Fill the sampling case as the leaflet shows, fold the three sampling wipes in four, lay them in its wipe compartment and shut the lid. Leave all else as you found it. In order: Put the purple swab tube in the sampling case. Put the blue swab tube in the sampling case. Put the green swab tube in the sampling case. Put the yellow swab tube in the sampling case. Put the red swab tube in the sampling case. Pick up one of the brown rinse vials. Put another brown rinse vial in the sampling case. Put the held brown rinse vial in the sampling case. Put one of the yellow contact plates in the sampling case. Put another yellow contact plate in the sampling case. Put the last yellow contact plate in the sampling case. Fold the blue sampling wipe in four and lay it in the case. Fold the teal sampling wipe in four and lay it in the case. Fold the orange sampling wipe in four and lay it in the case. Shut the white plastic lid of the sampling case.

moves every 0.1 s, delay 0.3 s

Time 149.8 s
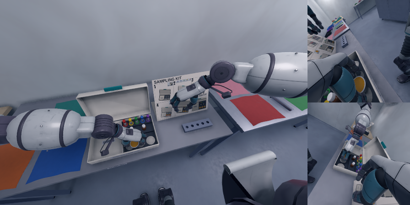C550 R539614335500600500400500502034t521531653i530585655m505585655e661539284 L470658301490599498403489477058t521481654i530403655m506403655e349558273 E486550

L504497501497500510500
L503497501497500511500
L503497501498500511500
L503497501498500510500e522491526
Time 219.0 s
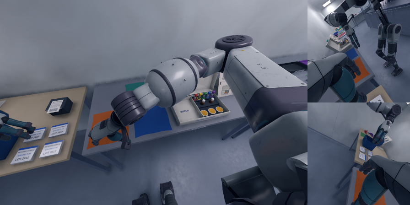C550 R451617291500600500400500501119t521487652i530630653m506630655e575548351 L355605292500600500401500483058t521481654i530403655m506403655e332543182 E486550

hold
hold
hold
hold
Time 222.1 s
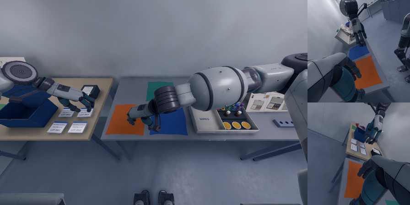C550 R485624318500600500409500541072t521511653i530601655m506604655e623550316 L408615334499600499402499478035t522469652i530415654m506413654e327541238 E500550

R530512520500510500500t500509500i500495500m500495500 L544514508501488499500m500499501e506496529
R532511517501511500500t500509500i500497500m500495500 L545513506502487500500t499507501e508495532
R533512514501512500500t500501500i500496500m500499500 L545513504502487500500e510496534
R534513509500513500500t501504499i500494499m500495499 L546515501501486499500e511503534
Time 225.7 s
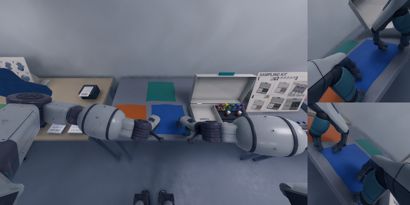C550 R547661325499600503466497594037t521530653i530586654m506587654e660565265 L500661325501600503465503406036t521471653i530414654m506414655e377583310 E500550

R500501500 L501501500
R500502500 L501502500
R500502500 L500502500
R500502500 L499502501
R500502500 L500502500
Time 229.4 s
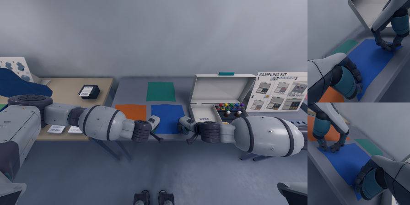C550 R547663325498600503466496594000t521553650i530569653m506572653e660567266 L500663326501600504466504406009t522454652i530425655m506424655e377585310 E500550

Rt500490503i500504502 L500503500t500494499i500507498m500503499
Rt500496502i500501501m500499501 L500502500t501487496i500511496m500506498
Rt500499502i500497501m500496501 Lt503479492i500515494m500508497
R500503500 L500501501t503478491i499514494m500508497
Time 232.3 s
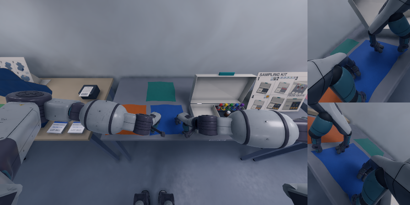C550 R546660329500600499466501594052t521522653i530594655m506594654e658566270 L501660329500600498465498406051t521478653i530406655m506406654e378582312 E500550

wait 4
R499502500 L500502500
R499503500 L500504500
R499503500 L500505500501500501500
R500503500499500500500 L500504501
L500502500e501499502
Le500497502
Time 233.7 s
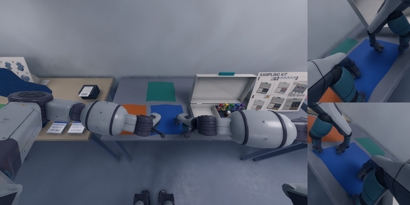C550 R545662329500600498466502594052t521522653i530594655m506594654e657566271 L501662329499600499466499406051t521478653i530406655m506406654e379582312 E500550

R500503500 L500503500
R500503500 L500503500
R500503500 L500503500
R500504499 L500504500
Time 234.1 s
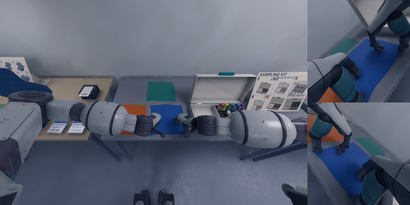C550 R545662329500600498466502594052t521522653i530594655m506594654e657567271 L501663329499600499465499406051t521478653i530406655m506406654e379582312 E500550

R500503499 L500504500
Li500499500
hold
R500503500
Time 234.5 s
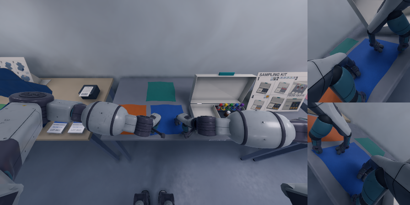C550 R545663330500600499466501594052t521522653i530594654m506594654e657567271 L501663330499600500465499406051t521478653i530407654m506406654e379583312 E500550

Ri501501500
Lt501500500
Rm500501501
hold
R500503499501500500500 Li500499501
hold
Lm500499501
Ri499500500m499501500 Li500498500
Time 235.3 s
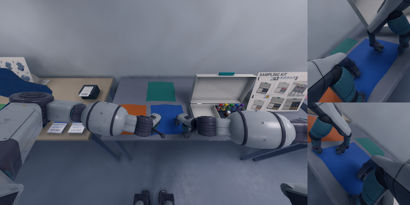C550 R545663329500600500466500594052t521522653i530594654m506594654e657567270 L501663329499600500465499406052t521478653i530406654m506406654e379583312 E500550

L499503500
Rm500502500
Lm500500499
L500503500
hold
Rt501500501
Rt500503500i500497500m500497500 Lt500497500i500503500m500503501
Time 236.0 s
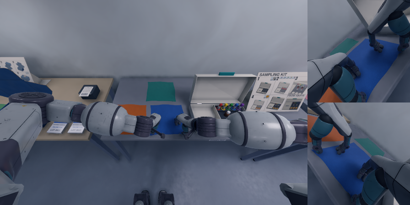C550 R545663329500600500466500594052t521522653i530594654m506595654e657567270 L501663329499600500465500406052t522478653i530406655m506406654e379583312 E500550

R500504500t501506500m500498500 Lt500496500i500502500m500500501
Rt501517497i500490499m500494499 Lt501487499i500508499m500503500
Rt502527494i500484497m500491498 Lt501478496i500515497m500506498
R501503500t502527493i500482496m500490498 Lt502474493i500519496m500509497
Rt501515496i500487497m500492498 L500503500t501481495m500509498
R501502499t500501501i500496500m500496500 L500502500t500495499i500505500m500505500
R500503499t499493504i500502502m500498501 L500502500t499505503i500498502
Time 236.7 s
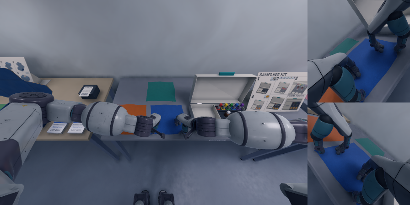C550 R545663329500600500466500594023t522542650i530582653m506587653e657568270 L501663329499600499465499406029t522462651i530416653m506411653e379583312 E500550

Rt499491504i500504502 Lt499509504m500500502
R500504500t499493503i500504502 L499504500t499508503i500496502m500501501
Rt499494502m500499501 Lt500506502m500501501
Rt500494502i500504502
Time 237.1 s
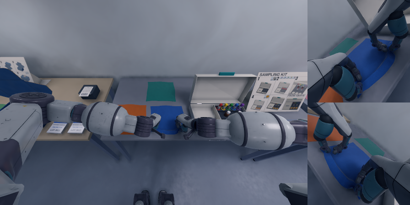C550 R545663329500600501466499594011t522547650i529574652m506581652e657568270 L501664329499600500465499406012t522454649i530425652m506417652e379583312 E500550

R501504500t500493502m500500501 Lt500506502i500496502m500500501
Rt499490502i500507502m500503501 L499504500t499509502i500494502m500498501
Rt499487502i500510502m500506501 Lt499513502i500490502m500495501
R501504500t499487502i500511501m500507501 L500504500t499512502i500490502m500495501
R501504500t500487502i501510501m500506501 Lt500512502i500489501m500495501
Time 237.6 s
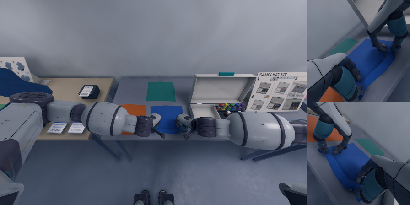C550 R545663330500600501466499594015t522543651i529576653m506580654e657568270 L501664330499600500465499406016t522458651i529424653m506418654e379583312 E500550

R501504500t500489501i501508501 L500504501t500511502i501490501m500496501
R500503500t500489501i501506501m500503500 L499504501t501509501i501491501
Rt500491501 L499503501t500509501i501493501
Rt500500501i500502500m500501500 Lt500504500i500498500m500501500
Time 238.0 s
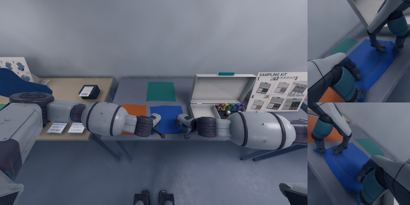C550 R545663329500600501466499594033t521533653i530586654m506587654e657567270 L502663329499600500465499406032t521468653i529416654m506413654e379583312 E500550

Rt501510499i499495499m500497499 Lt500495500i500501500
Rt502520496i499488498m500493499 Lt501486498i500506499m500504499
Rt503530492i499482496m500490498 L500503500t501479496i499511498m500506498
Rt502523493 Lt502478494i499512497m500507498
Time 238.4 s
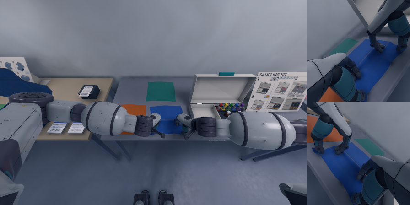C550 R545663329500600500466500594042t521527654i530589655m506589654e657567270 L501663329499600499465499406040t522473653i530412654m506412655e379583312 E500550

Rt500509498i500494499 L500503500t501489497i500507499
R500502500t499496502i500502501 Lt500500501i500501500m500502500
Rt499492504i500504502m500500501 L500503499t499507503i500497502m500500501
R501503499t499491504
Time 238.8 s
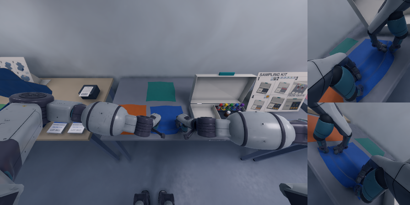C550 R545663329500600500466500594002t524554647i529572651m506579652e657568270 L501664329499600499465499406010t523451649i529423652m506419653e379583312 E500550

Rt499493503i501504502 Lt499505502i500496502m500500501
R500504500t499494502m500500501 L500504500t499504501
Rt499494502i500503502m500500501 Lt499504501
Rt499494502i500504501 Lt499505501
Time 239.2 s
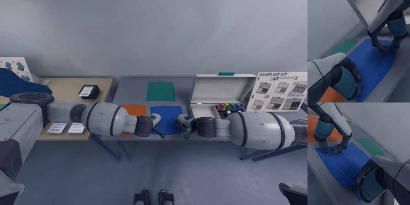C550 R545663329500600501466499594009t523547650i529574652m506579653e657568270 L501664330499600500465500406013t522455651i529424653m506420653e379583312 E500550

Rt499491502i500506501m500502501 Lt499507502i501495502m500498501
R501504500t499488502i500508501m500504501 Lt499510502i501494502m500497501
Rt500487502i500507501m500505501 L499504500t500510502m500497501
R501504500t500487502i500506501m500505501 L499504500t500510501i500493501m500497500
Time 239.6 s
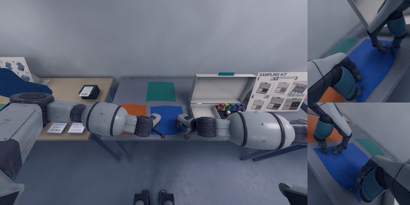C550 R545663330500600501466499594011t522546651i530576653m506578653e657568271 L501663330499600500465500406015t522457652i529423653m506420654e379583312 E500550

R501504500t500488502i500505501m500504501 L500503501t500509501i500493501m500498501
R501503500t500489502m500503501 Lt500509501i500493501m500498501
Rt500490502i500504502 Lt500508501i500493501
Rt500499500i500499500m500498500 Lt500502501i500497501m500499500
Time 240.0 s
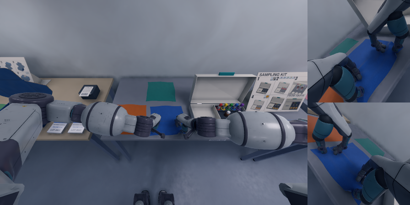C550 R545663329500600500466500594026t522536652i530582654m506583654e657568271 L501663329499600499465499406025t522464653i530420654m506417654e379583312 E500550

Rt500506499i500497499 Lt500493499i500503499m500502499
Rt501514497i500493498m500496499 Lt501486497i500508498m500504498
Rt501519496i500491498m500495498 Lt502479495i500512497m500506498
Rt502522494i500488497m500494498 Lt502476492i500514496m500507498
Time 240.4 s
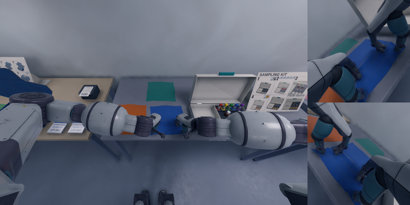C550 R545663329500600500466500594030t521532653i530583654m506583655e657568270 L501663329499600499465499406029t522467653i530418654m506417654e379583312 E500550

Rt502520493i500488496m500493498 Lt502481493i500511496m500506498
Rt501511496i500492498 L500502500t501491497i500506498m500505499
R500502499t500502500i500497500m500498500 L500502499t498518506i500490504m500496503
R500500500t500500501i500498500m500500501 L500499500
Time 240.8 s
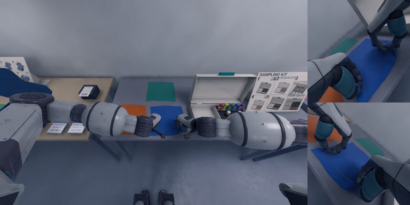C550 R545663329500600500466500594000t523554648i530572652m506576652e657568270 L501664329499600499465499406000t523445647i530430651m506425652e379583311 E500550

R500500500t500501501i500497500m500499501 L500500500i500488504
Rt500502500i500496499 Li500491503m500496502
Rt500504499i500495499m500497500 Lt500504501i500492502m500498501
hold
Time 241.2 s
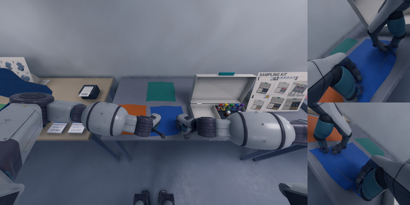C550 R545663329500600500466500594000t523553649i530572652m506574653e657568270 L501663329499600500465499406017t521460653i530423654m506422654e379583312 E500550

Rt500502500i500497499 Lt500501500
Ri500496499
Rt500499501i500498500m500500501
Rt500497501i500500501m500501501 Lm499499500
Rt500496502
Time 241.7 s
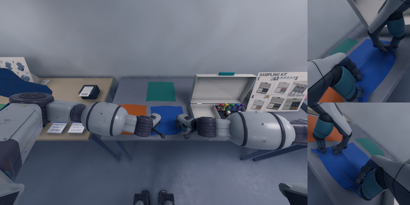C550 R545663329500600500466500594000t522552651i530570653m506571653e657568270 L501663329499600500465500406023t521463653i530420655m506420655e379583312 E500550

Ri500502501
Rt500496502
Rt500498501 Li500499500m500501499
Rt501506498i499496499m500497500 Lt500496500i500505500m501505500
R500503500t502516494i499489496m500494498
R500504500t503524490i499484494m500491497 Lt500496500i500505500m500505500
Ri500485494 Lt500496500i500506500m500506500
Lt500496500i500506500m500505500
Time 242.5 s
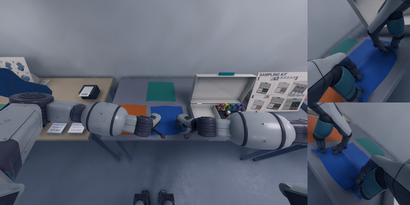C550 R545663329500600500466500594000t522552651i529569653m506570653e657568270 L501663330500600500465500406017t521461653i530423655m506423655e379583312 E500550

Rt503520491i500484494m501496498 Lt500496500i500506500m500505500
Lt500496500i500506500m500506500
Lt500496500i500506500m500505500
Lt500495500i500506500m500505500
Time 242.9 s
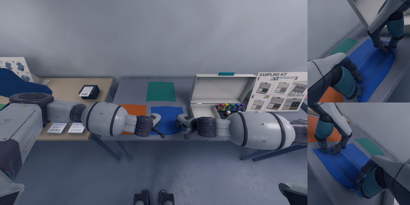C550 R545663329500600501466499594000t520560648i531567653m506566652e657568270 L501663330500600500465500406007t521457653i530430655m506429655e379583312 E500550

L499503500t500495500i500506499m500506500
Lt500495500
Lt500494500m500504500
Lt500493499
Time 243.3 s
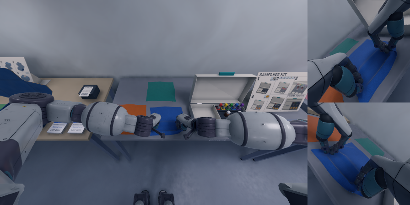C550 R545663329500600501466499594000t520560649i531567653m506566652e657568270 L501663329499600499465499406000t521453654i530436655m506435655e379583312 E500550

hold
Lt501488496i500508497m500504498
R500504500 Lt502477491i499515494m501508496
Lt504468486i499521491m501511494
hold
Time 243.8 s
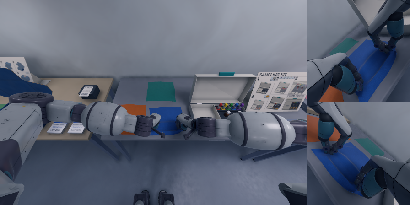C550 R545663329500600501466499594000t520560649i531567653m506566652e657568270 L501663329499600499465499406000t521451654i530436655m506438655e379583312 E500550

R500503500 Lt504470487
hold
Rm500495498
R500504500 Li502522491
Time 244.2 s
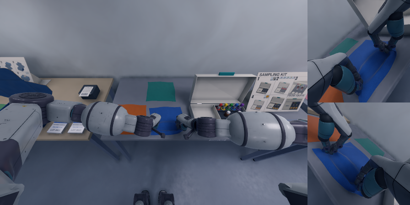C550 R545663329500600501466499594000t520559649i531567653m506566652e657568270 L501663329499600499465499406000t520449653i527437655m505440654e379583312 E500550

hold
L499504501
Rt505516493i498486494
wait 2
Ri499485494
R501503501
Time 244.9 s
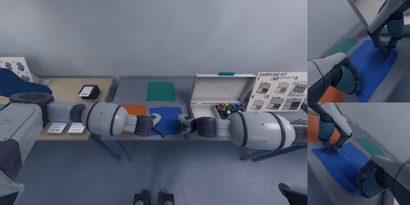C550 R545663329500600501466499594000t519559649i530567653m506566652e657568270 L501663330499600499465499406000t520449653i527437655m505441654e379583312 E500550

L499503500
R501502501 L499502500
R500500501 L499500501
R500497501m501495498 L499497501
R500494501 L500494501
R500492501 L501492501
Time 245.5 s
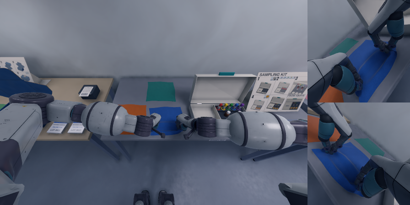C550 R545663329500600500466500594000t519560649i531567654m506566652e657568270 L501663329499600499465499406000t520449653i527437655m505441654e379583312 E500550

R500492501 L501492500
R500492501i498484493 L500492500
R500493501 L499493501
R500494501 L500494501
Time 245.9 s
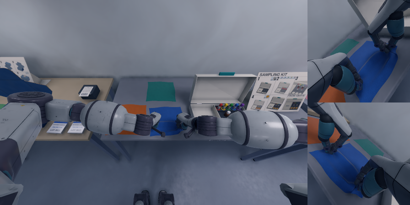C550 R545660330500600500466500594000t520560649i531567654m506566653e658566270 L501660330499600499466499406000t520449653i527438655m505441654e378582312 E500550

R500496500t505516493m500494497 L500496501
R500497500 L500497500
hold
L500500500
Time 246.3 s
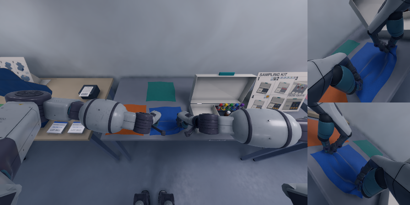C550 R545657330500600500466500594000t519560649i530568654m506566653e658565269 L501657330499600499465499406000t520449653i527438655m505441654e378581312 E500550

hold
hold
hold
hold
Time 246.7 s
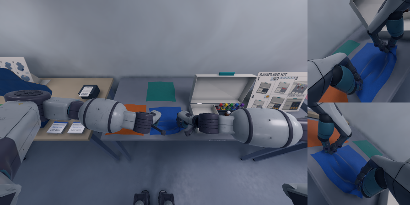C550 R545656330500600500466500594000t519560649i530568654m506566653e658565269 L501656330499600499465499406000t520449654i527438655m505441654e378580312 E500550

hold
R500501499 L500501500
R500502499 L500502500
R500504499 L500504499e501499501
R501505499 L499505499
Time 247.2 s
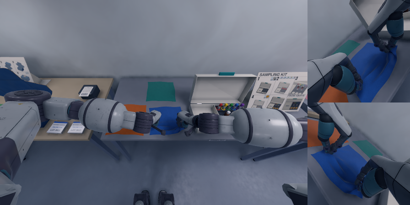C550 R545656330500600500466500594000t519560649i530568654m506566653e658565269 L501657330499600499465499406000t520449654i527438655m505441654e378580312 E500550

R501506499 L499506499
R501507499 L499508498
R500507498 L499508498
R500507498 L499507499
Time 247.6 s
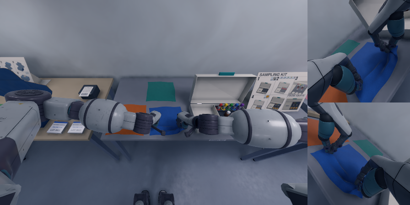C550 R545659330500600500466500594000t519560649i530568654m506566653e658566269 L501658330499600499465499406000t520449654i527438655m505441654e378581312 E500550

R501507499 L500507499
R501505499 L500506499
hold
R500501500
